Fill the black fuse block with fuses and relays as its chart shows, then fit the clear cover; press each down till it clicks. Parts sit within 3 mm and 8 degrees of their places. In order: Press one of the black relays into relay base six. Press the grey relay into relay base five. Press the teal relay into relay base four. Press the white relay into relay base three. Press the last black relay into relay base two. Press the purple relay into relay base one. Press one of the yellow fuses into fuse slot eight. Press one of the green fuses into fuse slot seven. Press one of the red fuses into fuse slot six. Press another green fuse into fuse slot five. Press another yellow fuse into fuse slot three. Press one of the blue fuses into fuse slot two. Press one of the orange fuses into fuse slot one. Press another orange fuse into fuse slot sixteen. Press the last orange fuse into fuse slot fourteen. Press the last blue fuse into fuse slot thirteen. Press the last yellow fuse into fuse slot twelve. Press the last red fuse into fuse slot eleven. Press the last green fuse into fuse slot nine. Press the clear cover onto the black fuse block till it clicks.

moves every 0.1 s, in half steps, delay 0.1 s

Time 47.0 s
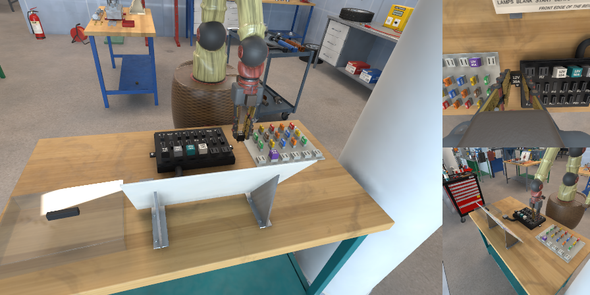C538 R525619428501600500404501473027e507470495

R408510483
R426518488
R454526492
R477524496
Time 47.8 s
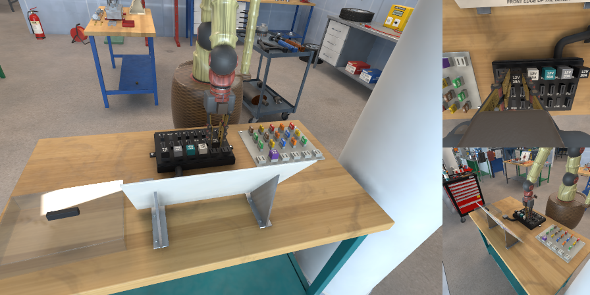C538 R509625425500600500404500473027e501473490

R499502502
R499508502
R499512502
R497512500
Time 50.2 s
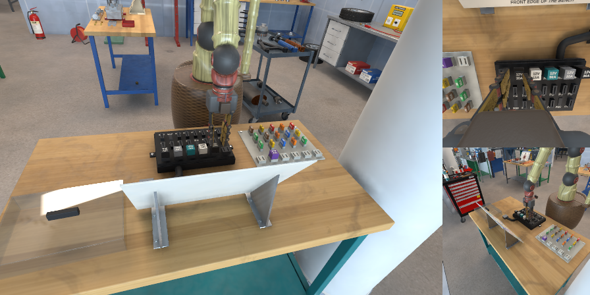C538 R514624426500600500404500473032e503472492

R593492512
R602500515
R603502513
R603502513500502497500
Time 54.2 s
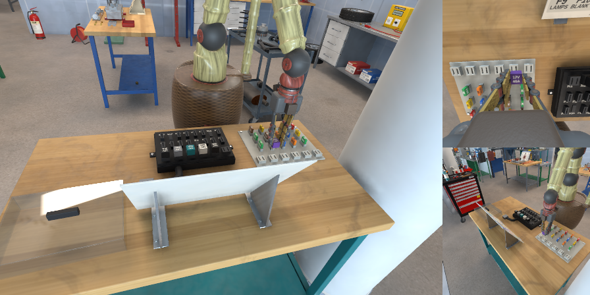C538 R561622432500600499404500473027e523474494

R404474491502500501500
R395490493
R395496493
R395498493
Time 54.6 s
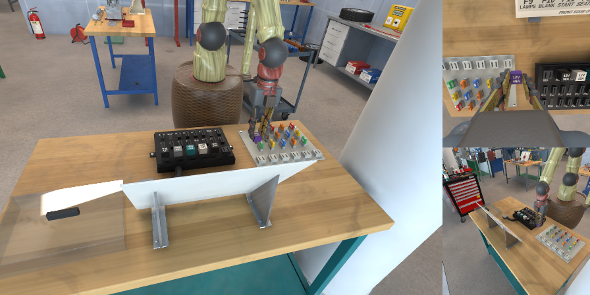C538 R540619430501600500404501473027e513471496

R399500494
R412512494
R430522495
R456526499
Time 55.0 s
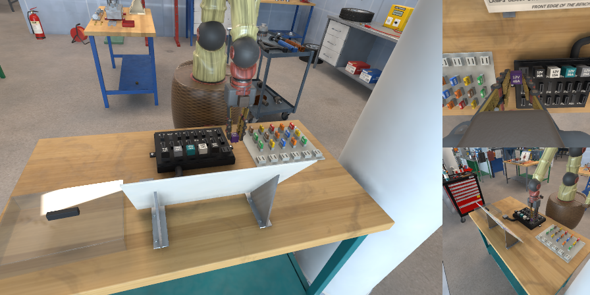C538 R522622428501600500404501473027e506471494

R479524500
R493514502
hold
hold
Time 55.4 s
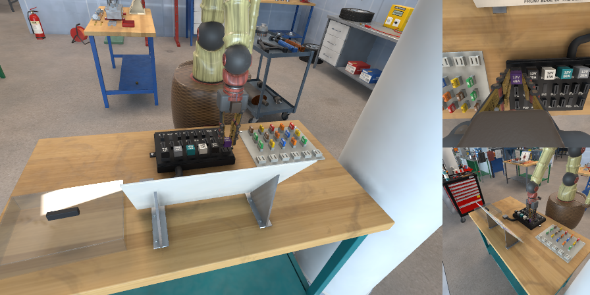C538 R519625428500600500404500473027e506472492

hold
R496504502
R497510500
R499512502
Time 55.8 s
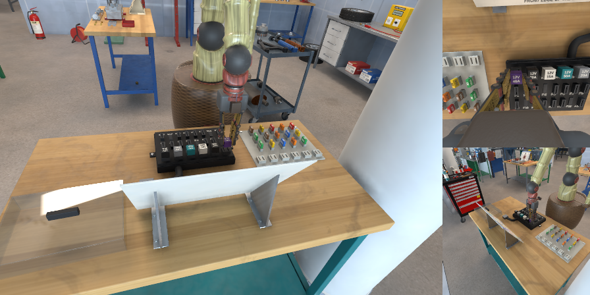C538 R519627428500600500404500473027e506473491

R499512502
R497516503
R497520503
R497528503
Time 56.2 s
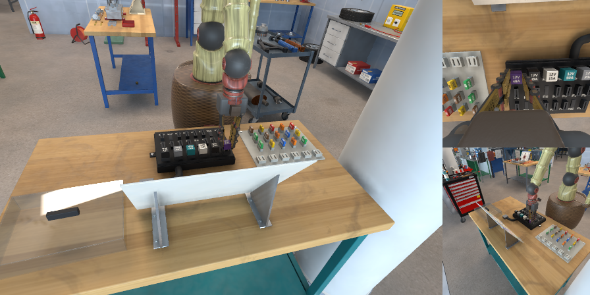C538 R519629428500600500404500473027e506474489

R497532503
R497530503
hold
hold
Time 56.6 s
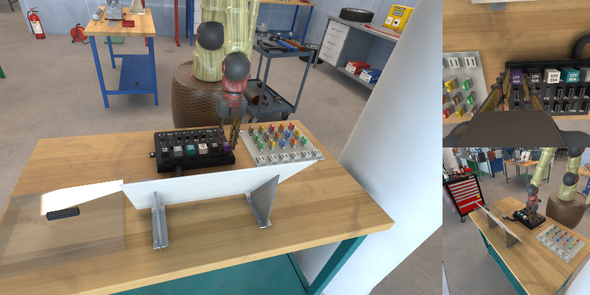C538 R519631428500600500404500473027e506475487

R497510503
R497498503500500500510
R497496503500500500505
hold
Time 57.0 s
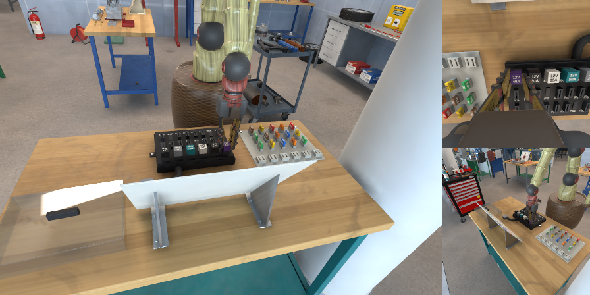C538 R519631428500600500404500473027e506475488

hold
R497494503
R499478504
R503462505500500500488
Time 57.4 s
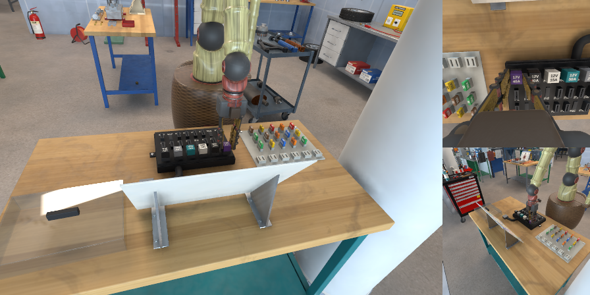C538 R519629428500600500404500473032e506474490

R528460517
R557468529
R583482541
R598494546
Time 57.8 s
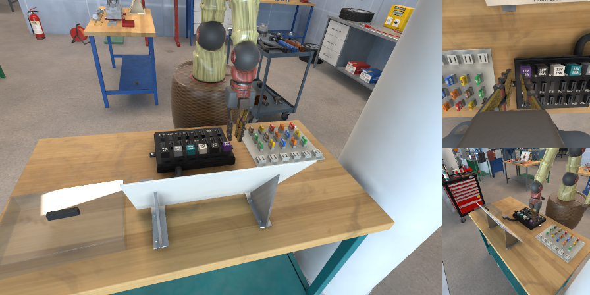C538 R530623434500600499404499473020e510471497

R602504550
R602506550
R602508550
R600512550
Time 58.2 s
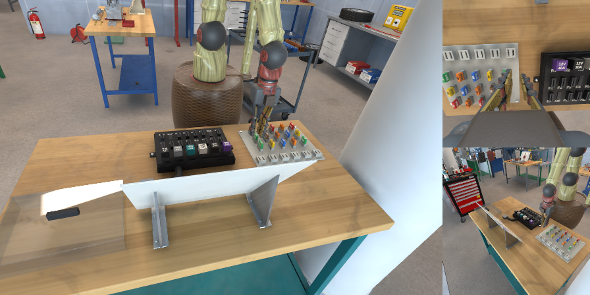C538 R552624444498600499404498473020e519471500

R585526543
R566538531
R537542519
R513534509501500496500
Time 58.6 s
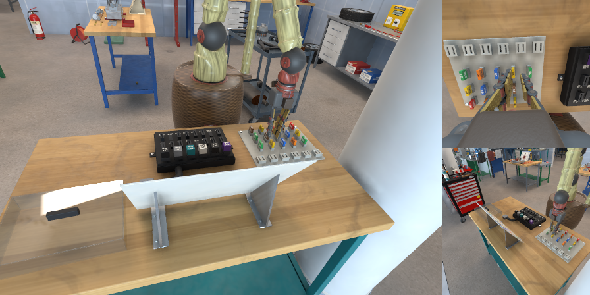C538 R567632451498600499404498473020e529476498

R500518503
hold
hold
hold
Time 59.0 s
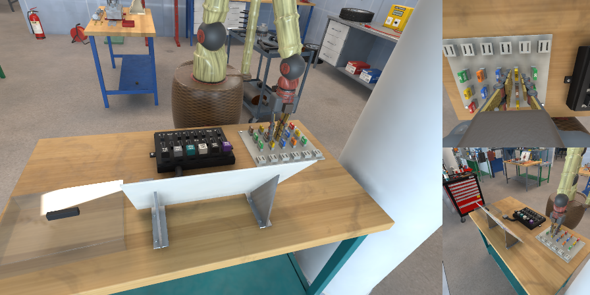C538 R567634451500600500404500473020e530477497

R499512502
R497526500
R496528502
R497520500
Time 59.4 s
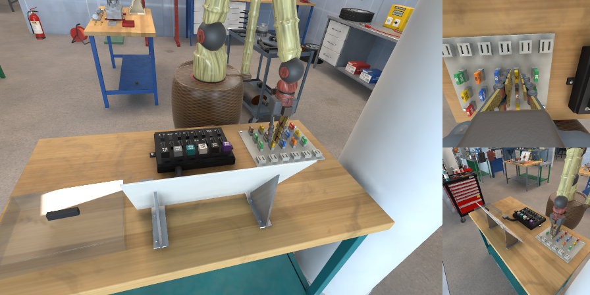C538 R567639451500600500404500473020e532479494

R497508503
Re514500481
hold
R499498502500500500480
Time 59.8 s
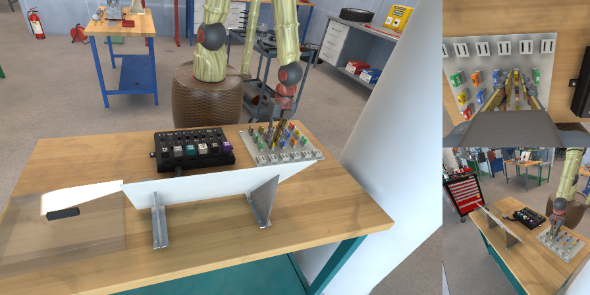C538 R567640451500600500404500473020e533480493

hold
hold
hold
hold
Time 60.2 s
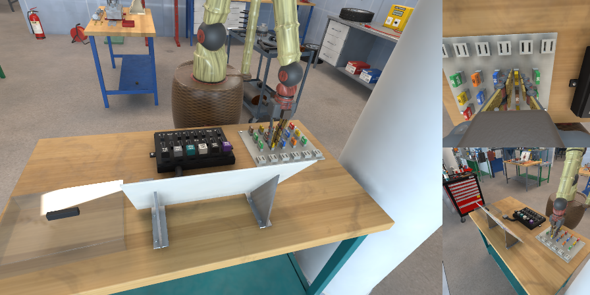C538 R567640451500600500404500473010e533480493

hold
hold
hold
R497494503
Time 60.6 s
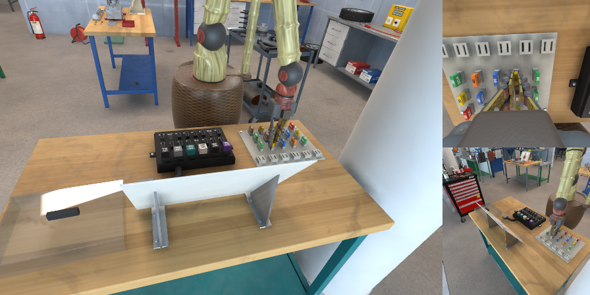C538 R567640451500600500404500473008e533480493

R497480503
R496462502
R496442502
R492430501
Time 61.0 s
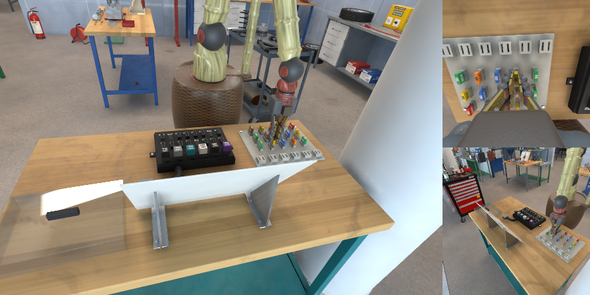C538 R567634451500600500404500473008e530476497

R470428495
R443436490
R415456484
R400476481
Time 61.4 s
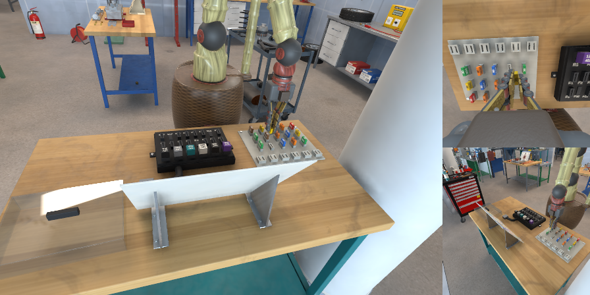C538 R556621449501600500404501473008e519469504

R392492480
R391496479
R391498479
R391498479
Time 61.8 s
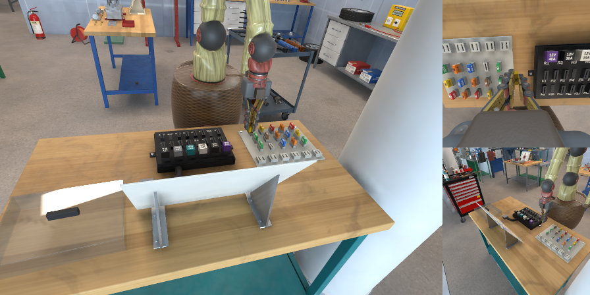C538 R534620444502600500404502473008e509467504

R391500482
R391500482499500504500
R390498480
R391498479
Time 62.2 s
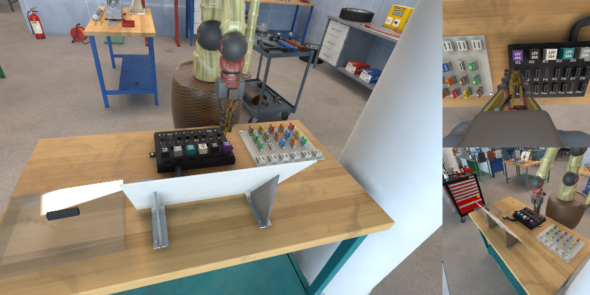C538 R512620439501600500404501473008e501467503

R391498479
R391500479
R390500480
R390498480
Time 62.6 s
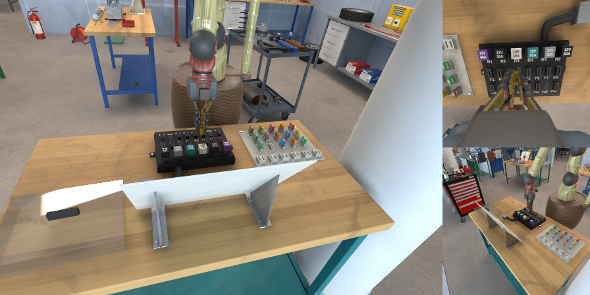C538 R489620434502600500404501473008e493468500

R391498479
R395502480
R408512483
R427522486
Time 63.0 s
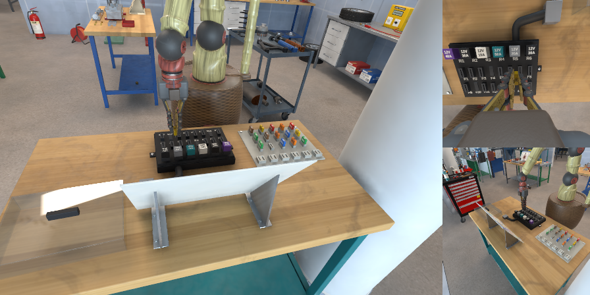C538 R468621430502600500404502473008e484470495

R454526492
R479526497
R494516500
hold
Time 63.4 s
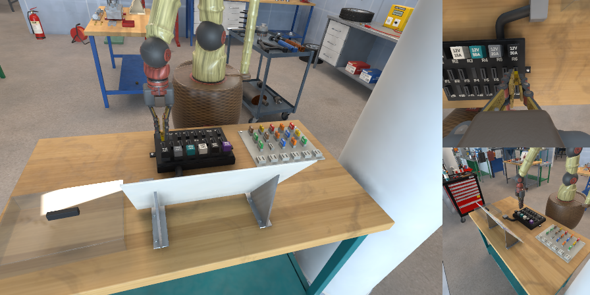C538 R461627428501600500404501473008e480474490

hold
hold
hold
hold
R502498501
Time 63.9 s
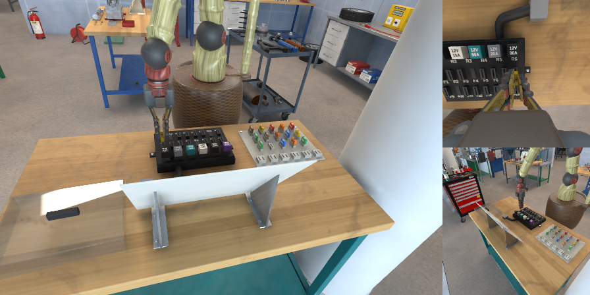C538 R461626428500600500404500473008e480474490

R503498503
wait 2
R502496501
hold
R502498501
R503504500
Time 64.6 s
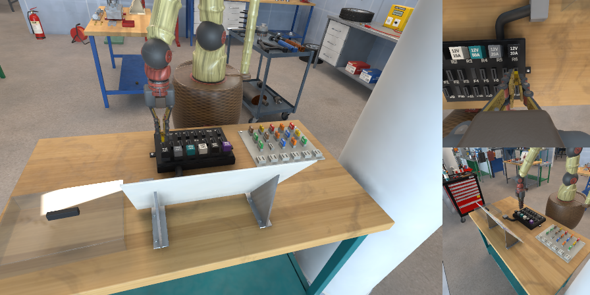C538 R462627428500600500404500473008e481474490

R503508500
R502510501
R500514503
R500516503
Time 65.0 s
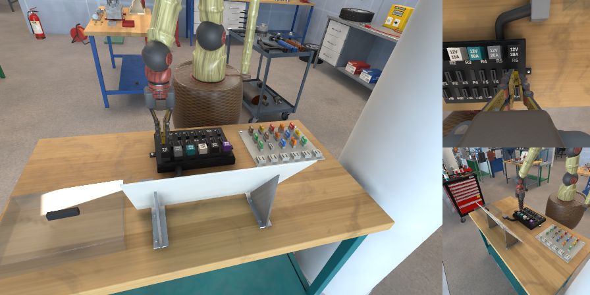C538 R462629428500600500404500473008e480475488

R502518501
R500522503
R500522503
hold
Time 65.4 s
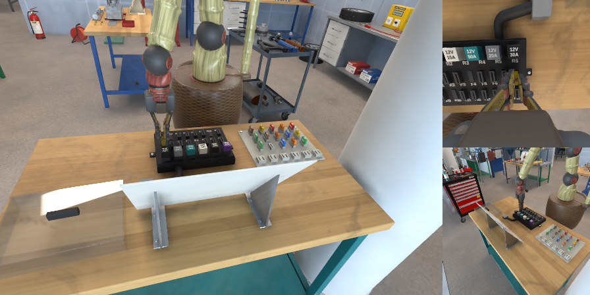C538 R462632428500600500404500473008e479477486

hold
R500504503
R502498501502500501512
R502496501
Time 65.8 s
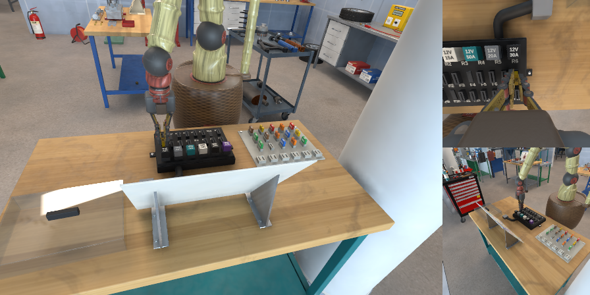C538 R462632428500600501404500473008e480477486

hold
R500496503
hold
hold
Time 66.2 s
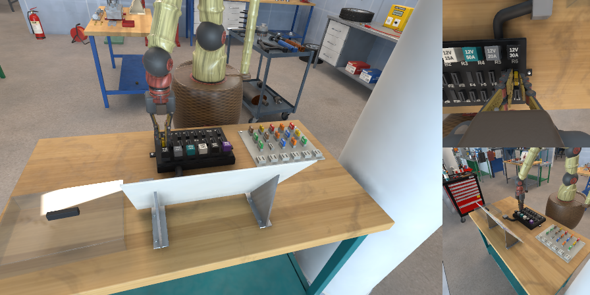C538 R462632428500600501404500473020e480476486

R500494503
R502480501
R506464502
R520454507
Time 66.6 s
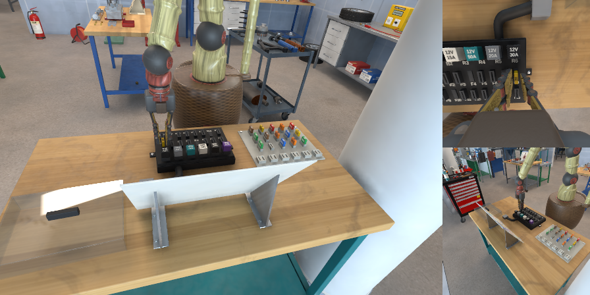C538 R462628428500600500404500473020e481475489

R542456513
R573470517
R599486521
R611498523
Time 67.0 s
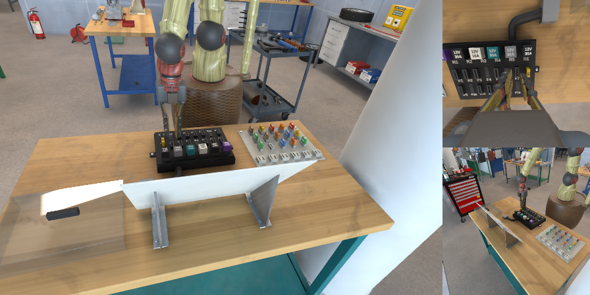C538 R476622431499600500404499473020e488470495

R611500525
R611502525500500497500
R609500524
R609502524
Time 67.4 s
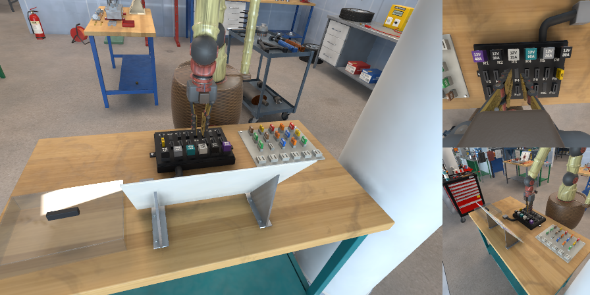C538 R499623436498600500404498473020e498469499

R609502524
R609502524
R609502524
R609502524
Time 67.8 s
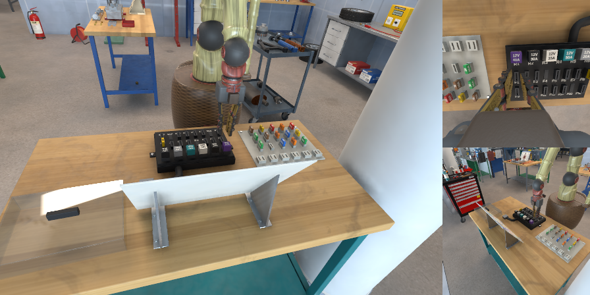C538 R523624441498600500404498473020e507469500

R609502524
R609504524
R605512523500500494500
R588526518
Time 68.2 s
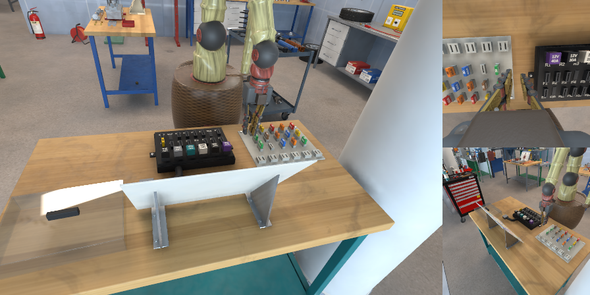C538 R546625446498600500404498473020e517471500

R565536514
R536538508
R513532503
R500518503
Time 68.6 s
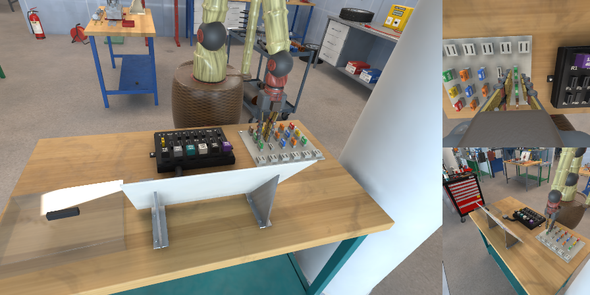C538 R555633448499600500404499473020e524475496

R497504503
hold
hold
hold
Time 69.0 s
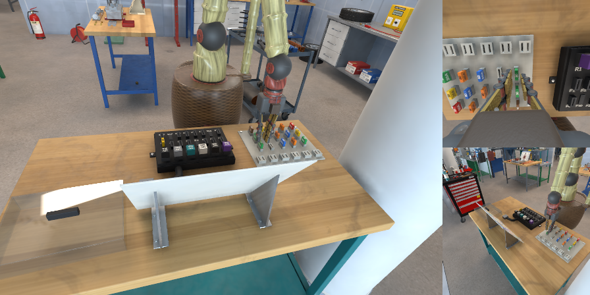C538 R555634448500600500404500473020e524476495

hold
hold
R496496502
hold
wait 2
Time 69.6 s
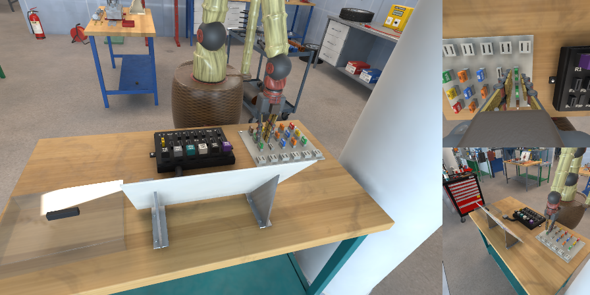C538 R555634448500600500404500473020e524475495

R497512500
R497526500
R499528502
R500518500
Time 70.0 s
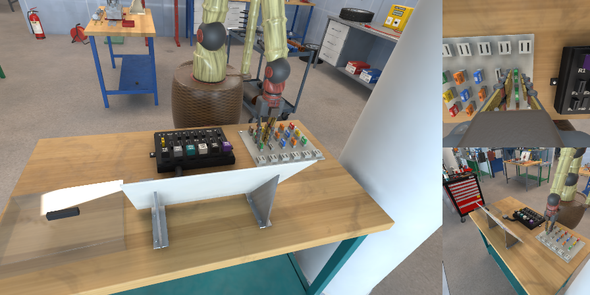C538 R555639447500600500404500473020e526478492

R497508503
hold
hold
R499498502500500500480
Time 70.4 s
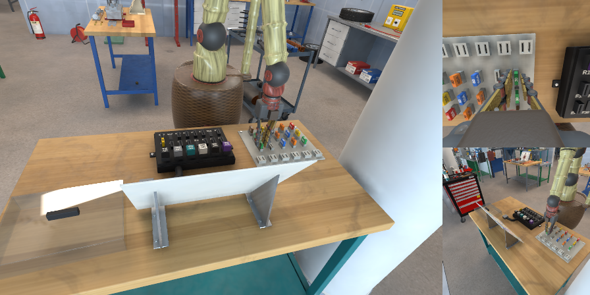C538 R555640448500600500404500473020e526479492

hold
hold
hold
hold
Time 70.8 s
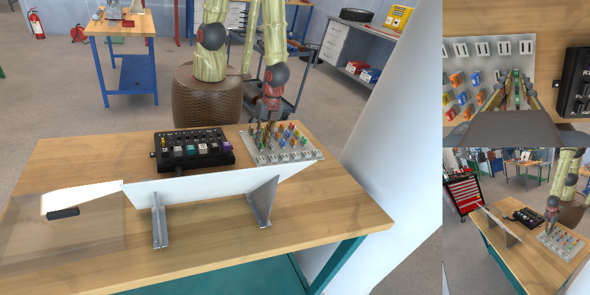C538 R555640448500600500404500473014e526479491

hold
hold
R497496500
hold
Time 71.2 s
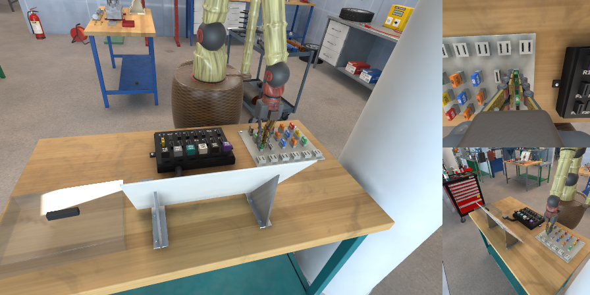C538 R555640448500600500404500473008e526479491

hold
R497494503
R497480503
R499462502
